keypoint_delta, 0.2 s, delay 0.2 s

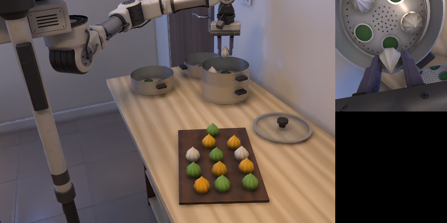R 204 477 1332, 0 100 -1, -99 0 17, 32. Base. Camera 644, -3 48 87, 100 6 0

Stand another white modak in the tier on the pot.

R502504505497500501506500500 B500500500
